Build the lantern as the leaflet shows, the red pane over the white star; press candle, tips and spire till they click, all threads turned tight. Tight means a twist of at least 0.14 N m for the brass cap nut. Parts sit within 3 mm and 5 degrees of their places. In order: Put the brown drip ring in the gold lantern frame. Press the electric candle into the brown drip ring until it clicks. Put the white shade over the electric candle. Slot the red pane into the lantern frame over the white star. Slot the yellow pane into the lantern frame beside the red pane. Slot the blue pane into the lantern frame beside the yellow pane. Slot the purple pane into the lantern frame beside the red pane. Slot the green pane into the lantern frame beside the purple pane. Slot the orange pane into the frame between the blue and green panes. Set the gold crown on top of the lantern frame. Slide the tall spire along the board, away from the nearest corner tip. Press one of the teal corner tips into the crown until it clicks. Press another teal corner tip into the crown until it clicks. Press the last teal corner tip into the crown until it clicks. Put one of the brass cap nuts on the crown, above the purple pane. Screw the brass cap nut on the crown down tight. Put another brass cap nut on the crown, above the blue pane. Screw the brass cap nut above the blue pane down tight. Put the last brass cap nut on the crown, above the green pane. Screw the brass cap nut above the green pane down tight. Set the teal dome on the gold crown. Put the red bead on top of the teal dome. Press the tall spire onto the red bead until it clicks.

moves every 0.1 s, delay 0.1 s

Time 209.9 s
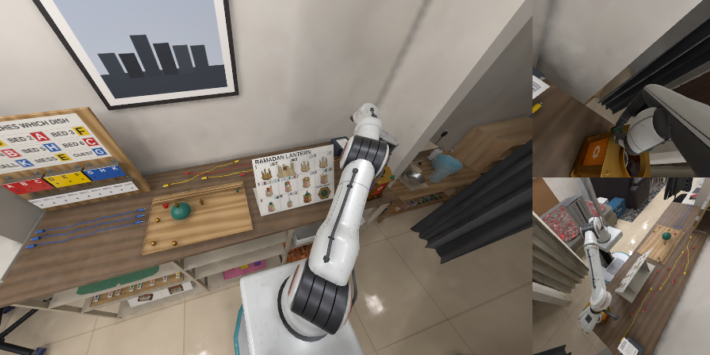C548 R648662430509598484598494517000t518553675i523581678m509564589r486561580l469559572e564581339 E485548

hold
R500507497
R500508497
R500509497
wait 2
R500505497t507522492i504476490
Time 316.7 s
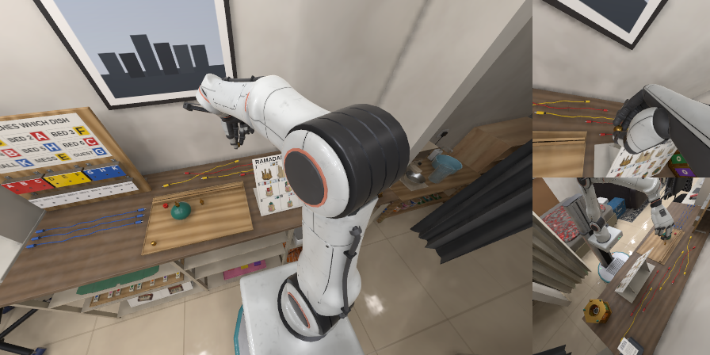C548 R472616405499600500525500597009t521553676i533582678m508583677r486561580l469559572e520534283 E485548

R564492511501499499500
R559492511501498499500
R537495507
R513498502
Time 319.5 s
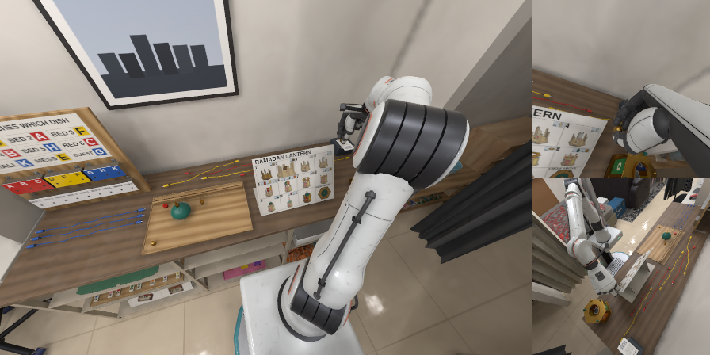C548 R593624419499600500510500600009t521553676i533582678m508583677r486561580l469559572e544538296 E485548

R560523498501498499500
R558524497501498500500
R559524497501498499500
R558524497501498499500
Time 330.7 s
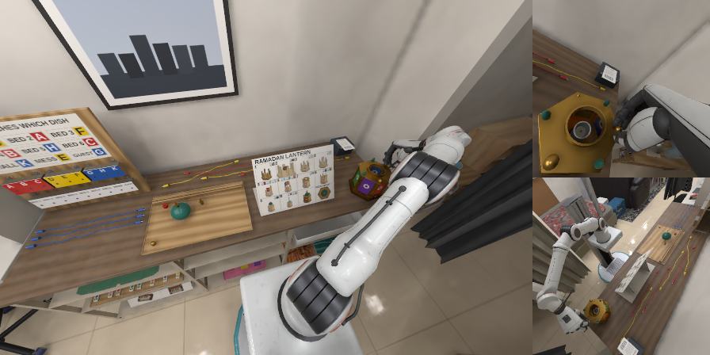C548 R662662415500600501501499600008t519553677i533581678m509585678r486559588l470558579e589578317 E485548

Rt506519494i495492496
Rt504501500i497501500m498496500
Rt502498500i500502499m496499500
Rt502496500i502503499m495501500
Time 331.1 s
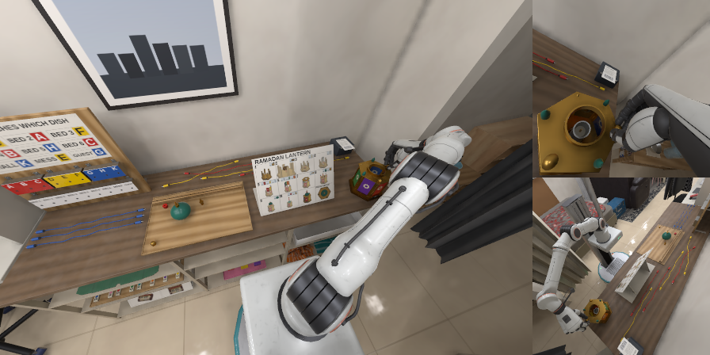C548 R662662415500600501501499600007t528554677i527588678m505577678r486559588l470558579e589578317 E485548

Rt500496500i504501499m497503500
Rt493496500i508496500m502508500
Rt486498500i510490500m508511500
Rt483501500i509487500m512511500
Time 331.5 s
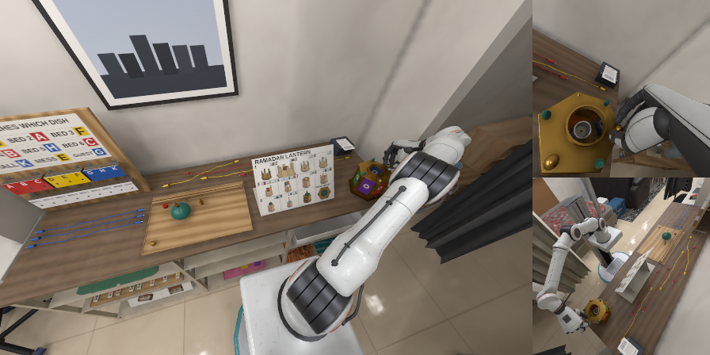C548 R662662415500600501501499600014t527549677i533589677m501581678r486559588l470558579e589578317 E485548

Rt488503500i504489500m510506500
Rt497509499i498492499m505497499
Rt505515497i494492498m501490497
Rt508518496i493493498m499487497
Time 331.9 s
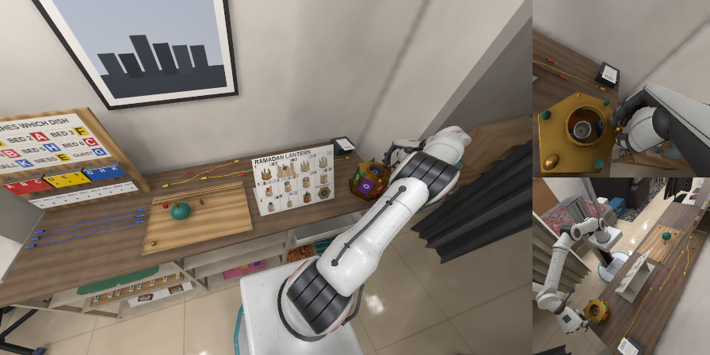C548 R662662415500600501500499600008t511553677i540575677m514590677r486559588l470558579e589578317 E485548

Rt510514497i496498499m498487496
Rt510514496m497487495
Rt511514495i497498498m495486495
Rt511515495i496498498
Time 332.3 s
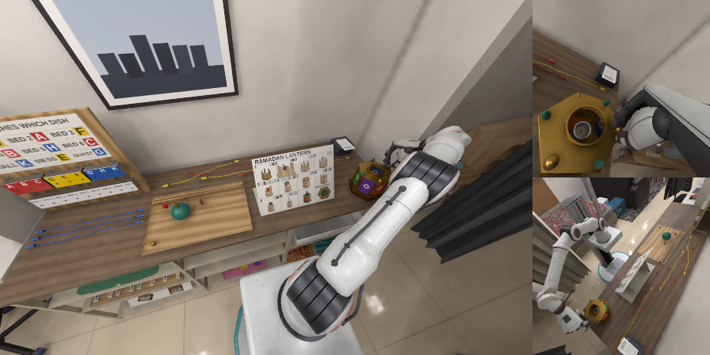C548 R662662415500600501501499600006t513555677i537575677m515588678r486559588l470558579e589578317 E485548

Rt511516495i494498497m494485496
Rt510517494i494496496m495485496
Rt509518493i494494496m496485496
Ri495493496m498486496
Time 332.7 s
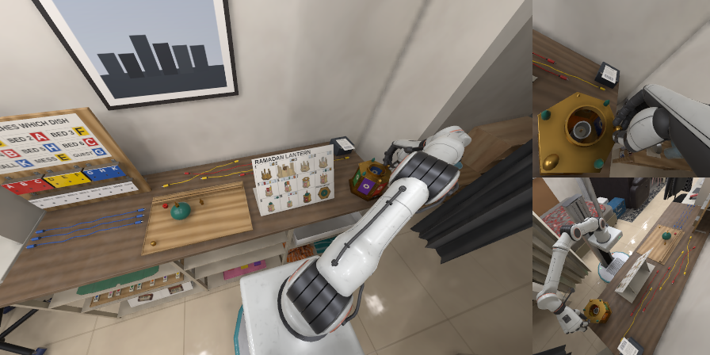C548 R662662415500600501501499600009t521553677i533583678m508583678r486559588l470558579e589578317 E485548

Rt504518494i495491496
Rt503500500i498501499m498498500
Rt502496500i501503499m496502500
Rt500495500i503502500m496503501
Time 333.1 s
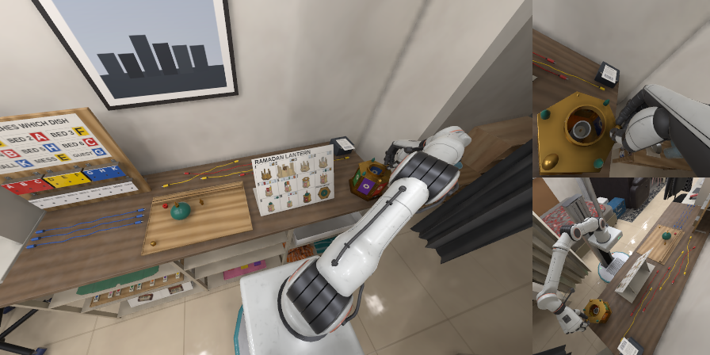C548 R662662415500600501501499600006t530555676i527588677m504576677r486559588l470558579e589578317 E485548

Rt495495500i506498500m499506501
Rt488496500i510493500m505510500
Rt483499500i510488500m511512500
Rt485502500i507488500m511509500
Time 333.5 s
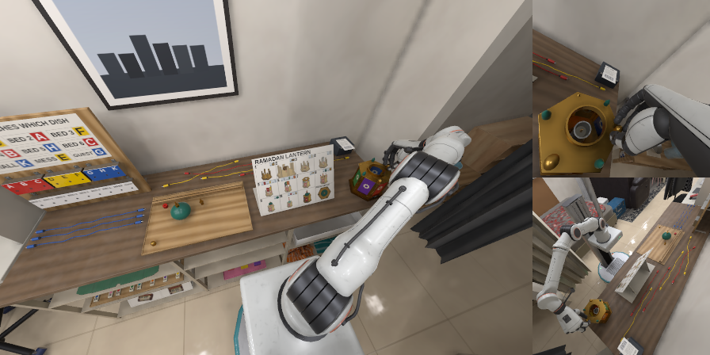C548 R662662415500600501501499600015t524549676i535587677m503583678r486559588l470558579e589578317 E485548

Rt494507499i501491499m507501499
Rt503514498i495492498m503492498
Rt507518497i493492498m500487497
Rt510514497i495497499m498486496
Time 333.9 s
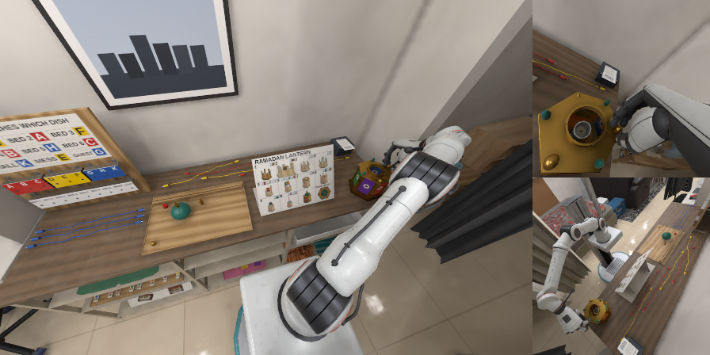C548 R662662415500600501501499600006t512554676i539574676m514589677r486559588l470558579e589578317 E485548

Ri496498499
Rt510514495i497498498m496487495
Rt511515495i496498498m495486495
Rt512515495i495498498m494486496
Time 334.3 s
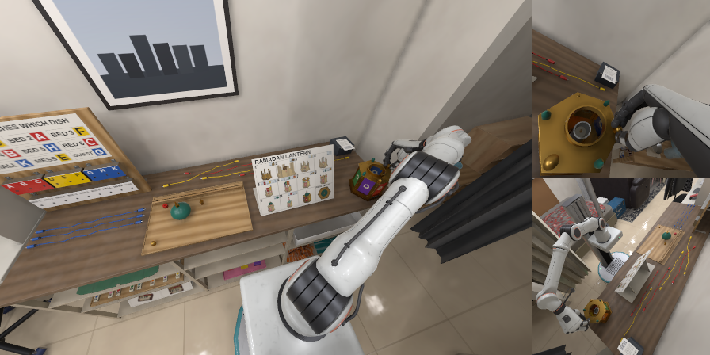C548 R662662415500600501501499600006t513555676i536576677m515588678r486559588l470558579e589578317 E485548

Rt512516495i494498497m494485496
Rt510517494i494496496m495485496
Rt508518494i495494496m497486496
Rt505518494i496492497m499487497
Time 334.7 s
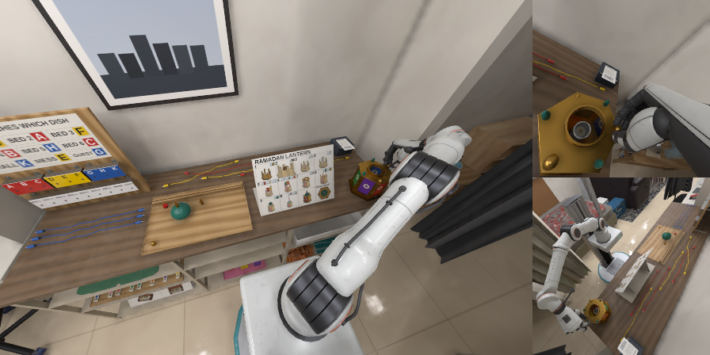C548 R662662415500600501501499600008t523553677i531585678m507582678r486559588l470558579e589578317 E485548

Rt503500500i498500500m498497500
Rt502497500i500502500m496500501
Rt502496500i502503499m496502500
Rt499496500i504501499m498504500
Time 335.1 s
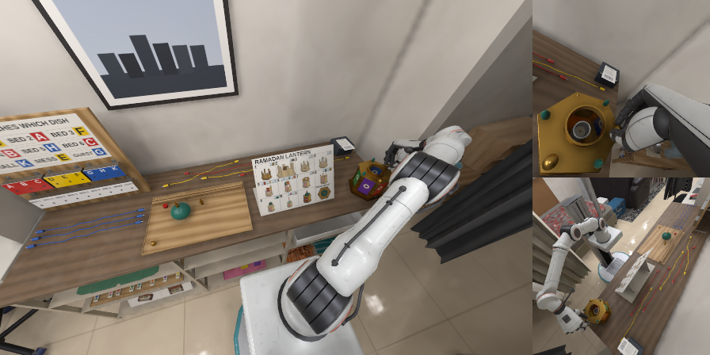C548 R662662415500600501501499600008t529553677i528589678m503577678r486559588l470558579e589578317 E485548

Rt491496500i508496500m503509500
Rt484498500i510490500m509512500
Rt483501500i508487500m512510500
Rt490504499i503489499m509504499
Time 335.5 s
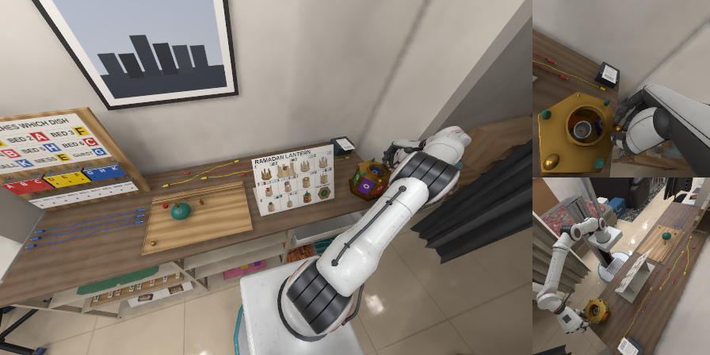C548 R662662415500600501501499600016t520549677i537585677m505586678r486559588l470558579e589578317 E485548

Rt499510498i497492499m504495498
Rt506516497i494492498m501489497
Rt508517496i494493498m499487497
Rt510514497i496498499m497487496
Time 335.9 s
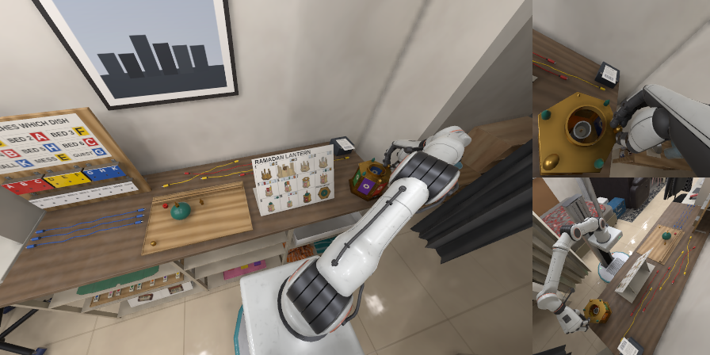C548 R662662415500600501501499600005t512555676i538574677m515588677r486559588l470558579e589578317 E485548

Rt510514497m496487496
Rt511514496i496498498m495487496
Rt511515495i496498498m495486496
Rt512516494i495497497m494485496
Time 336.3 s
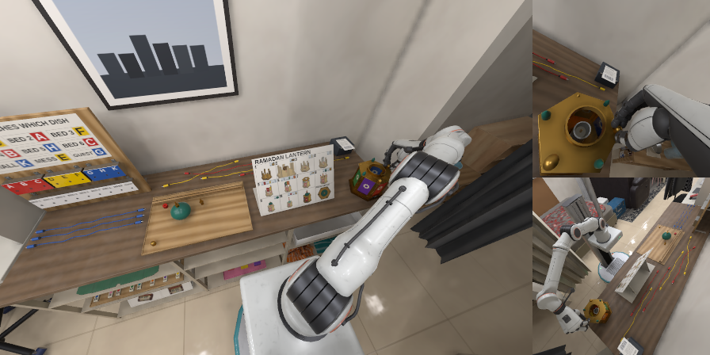C548 R662662415500600501501499600006t514554677i536577678m514587678r486559588l470558579e589578317 E485548

Rt511517494i494496497m495485496
Rt509518494i494494496m497486496
Rt506518494i495493496m498487496
Ri496491496m499488496
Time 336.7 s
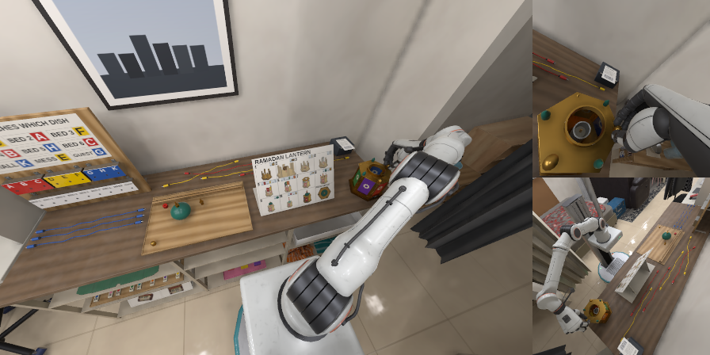C548 R662662415500600501501499600008t524553677i530585678m507580678r486559588l470558579e589578317 E485548

Rt503499499i499502499m497499500
Rt503496500i502503500m496502501
Rt501495500i504502500m496504501
Rt495495500i507498499m500507500
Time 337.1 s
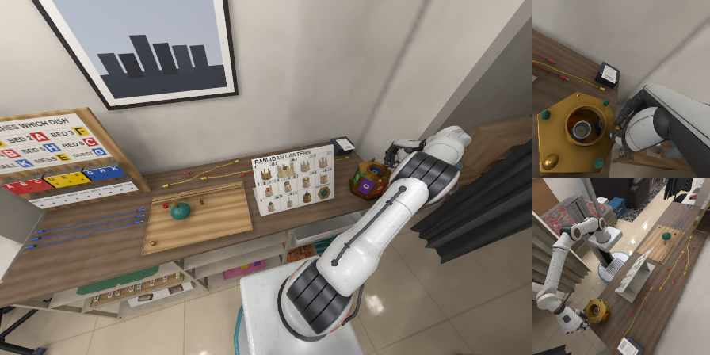C548 R662662415500600501501499600009t529553676i528589677m503577677r486559588l470558579e589578317 E485548

Rt487497500i510492500m507511500
Rt482500500i509487500m512511500
Rt486503500i505488500m511507500
Rt495508499i499491499m506499499
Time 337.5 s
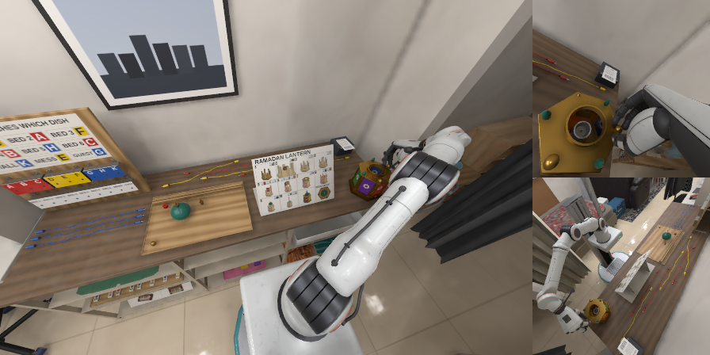C548 R662662415500600501501499600015t517548676i540582678m508589678r486559588l470558579e589578317 E485548

Rt504514498i495493498m501491498
Rt508518496i493493497m499487496
Rt510514497i496497499m498486496
Rt510513497i497498499m497487496
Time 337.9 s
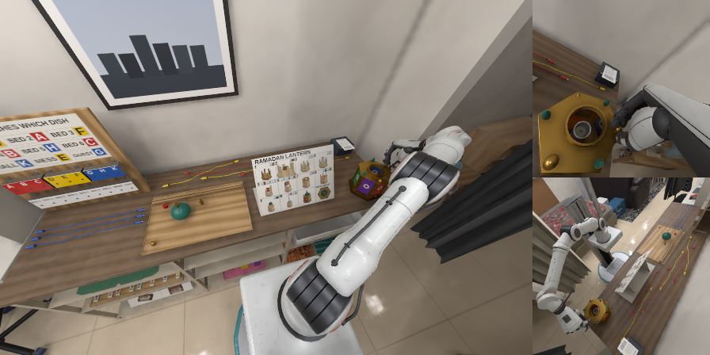C548 R662662415500600501501499600004t512555676i537574677m515588677r486559588l470558579e589578317 E485548

Rt511514496i497498499m495487496
Rt511515495i496498498m494486495
Rt511515494i495498497m495486495
Rt511516494i494497496m496485495
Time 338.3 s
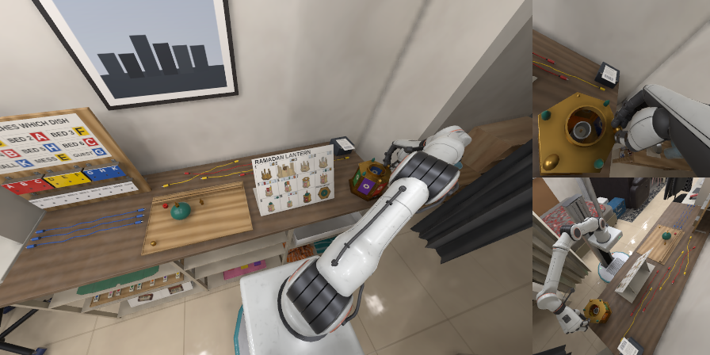C548 R662662415500600501501499600007t515554677i536578678m512587678r486559588l470558579e589578317 E485548

Rt510517494i494495496m496485496
Ri494493497
Rt505518494m499488497
Rt503500500i498501499m498498500
